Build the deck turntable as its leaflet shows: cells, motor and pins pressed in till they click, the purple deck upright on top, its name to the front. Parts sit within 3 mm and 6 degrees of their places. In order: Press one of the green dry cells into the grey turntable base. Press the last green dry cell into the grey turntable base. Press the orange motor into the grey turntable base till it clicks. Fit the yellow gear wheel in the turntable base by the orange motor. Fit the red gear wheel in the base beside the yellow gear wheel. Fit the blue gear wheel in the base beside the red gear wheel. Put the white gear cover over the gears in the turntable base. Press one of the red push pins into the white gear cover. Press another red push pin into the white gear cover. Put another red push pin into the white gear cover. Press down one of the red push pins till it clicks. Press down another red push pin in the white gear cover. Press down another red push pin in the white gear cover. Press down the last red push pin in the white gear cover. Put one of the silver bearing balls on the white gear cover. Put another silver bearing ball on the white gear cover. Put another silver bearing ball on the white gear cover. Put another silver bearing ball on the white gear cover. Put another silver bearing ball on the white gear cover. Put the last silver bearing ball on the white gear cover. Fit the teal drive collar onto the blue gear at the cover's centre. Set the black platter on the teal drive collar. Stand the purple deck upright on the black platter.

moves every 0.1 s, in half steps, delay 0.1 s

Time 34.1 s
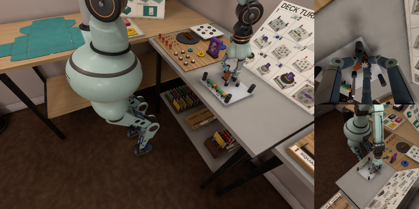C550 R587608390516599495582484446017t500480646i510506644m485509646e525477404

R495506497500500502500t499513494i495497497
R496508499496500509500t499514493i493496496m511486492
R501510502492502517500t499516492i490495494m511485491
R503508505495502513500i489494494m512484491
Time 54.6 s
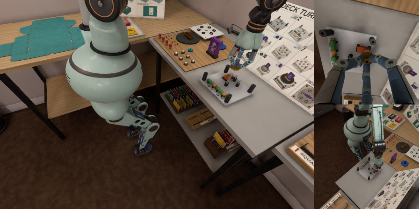C550 R587597387500600501600500510010t500487646i512507646m490506646e523475402

R508514483
hold
R500500500
R500498500498500500500
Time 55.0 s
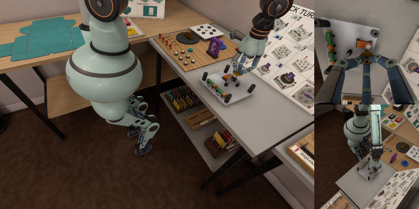C550 R589599383500600500600500510010t500487646i512507646m490506646e526478399

R500500500m511491493
hold
hold
hold
R500504498502500500500
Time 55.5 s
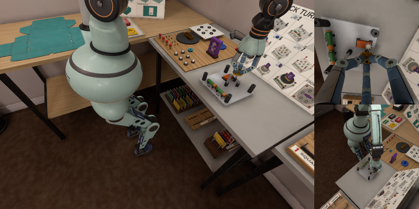C550 R589599383500600499600500510010t500487646i512507646m490506646e526478399

R501508496
R500512498
R500516500
R500520500
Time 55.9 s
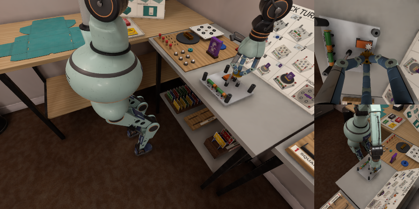C550 R589601383500600500600500510010t500487646i512507646m490506646e527479399

R502522500
R500518500
R500512500
Rt500512494i489491493
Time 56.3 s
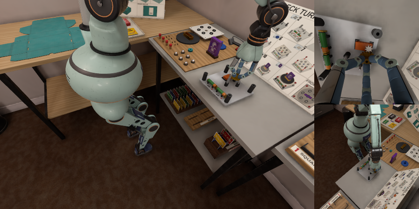C550 R589605383500600500600500510010t500487646i512507646m490506646e529481398

hold
hold
hold
hold
R500500502
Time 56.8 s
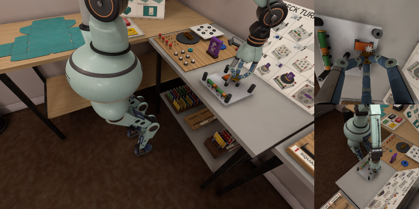C550 R589606383500600500600500510010t500487646i513506646m490506646e529481398

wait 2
Rt500506497i494496497m506495497
Rt500499500i499500500m501500500
Rt500498500i502501500m498501500
Rt500496500i504502500m497502500
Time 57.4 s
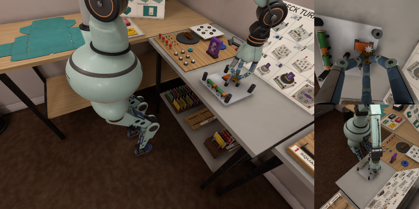C550 R589606383500600500600500510012t500486647i513507646m489506647e529481398

Rt500490500i510505500m490506500
Rt500487500i511506500m486508499
Rt500491500i507504501m490506500
Ri503502500m495503500
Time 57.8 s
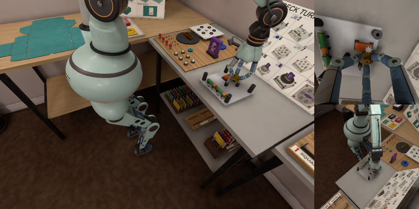C550 R589606383500600500600500510031t500476647i521511646m480511647e529481398

Ri501501500
hold
R500488500
R498468501
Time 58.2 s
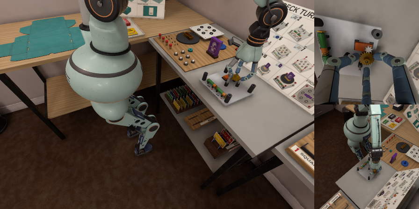C550 R589605383500600500600500510040t500472647i524514646m475514646e529481398

R488450518500496500500
R473442543500490500500
R462444567500484502500
R458454583500478502500
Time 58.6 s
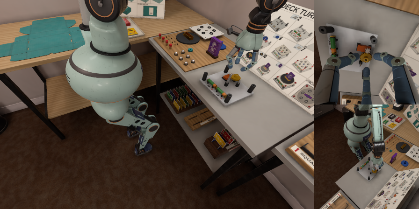C550 R585594389501600500599499515040t500472647i524514646m475514646e523475401

R463466588500476500500
R468472593500474500500
R477476597501472502500
R489482600501470502500
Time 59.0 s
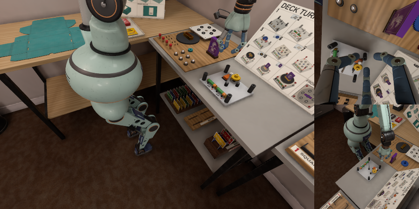C550 R577587409501600499594500533040t500472647i524514646m475514646e513466410

R508488598500466500500
R525494596500464500500
R543502588500466502500
R562508576500466500500
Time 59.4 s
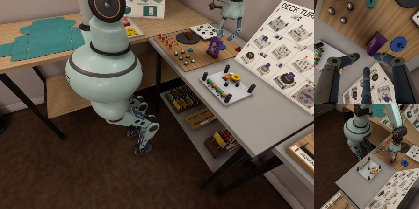C550 R581584431500600499583501556040t500472647i524514646m475514646e513467419

R575514567502468499500
R583520557502470499500
R588528545500474498500
R590536537500476498500
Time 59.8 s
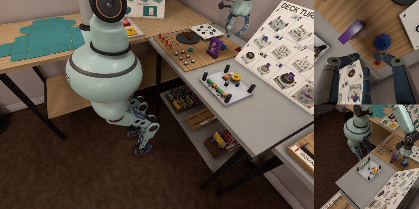C550 R598588444500600499567501574040t500472647i524514646m475514646e524478426

R588548529500478498500
R581560521500482498500
R563564513500488498500
R536558504500494498500
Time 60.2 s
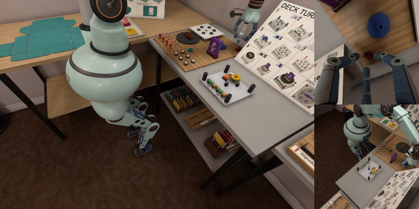C550 R616599450500600499555501584040t500472647i524514646m475514646e537499430

R514538501
R506516499
R502502499500500498500
R500500498
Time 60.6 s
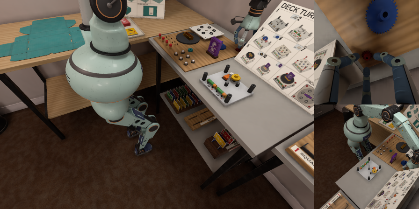C550 R619606451500600499553501585040t500472647i524514646m475514646e541509431

hold
hold
R500510502t500505500i496498500m504498500
R501520502
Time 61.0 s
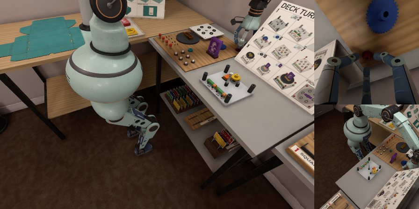C550 R619606451501600499553501585040t500472647i524514646m476514646e541509431

R501522502t500505500i496498500m504498500
R500518500t500505500i496498500m504498500
R500510500t500505500i496498500m504498500
Rt500505500i496498500m504498500
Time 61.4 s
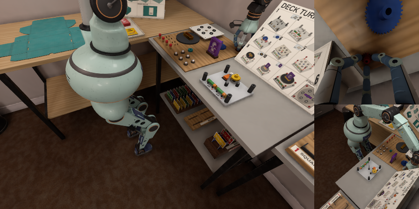C550 R619610451501600499553501585028t500479647i519511646m481511647e542511431

Rt500505500i496498500m504497500
Rt500505500i496498500m504497500
Rt500505500i496498500m504497500
Rt500505500i496497500m505498500
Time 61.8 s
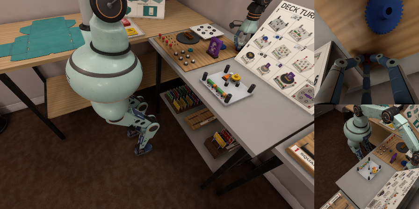C550 R619610451501600499553501585016t500486647i515509647m485508647e542512431

Rt500505500i496497500m505498500
Rt500502499i497498499m503499499
Rt500506496i492496495m508495495
R500502500t500510494i487493492m513492492
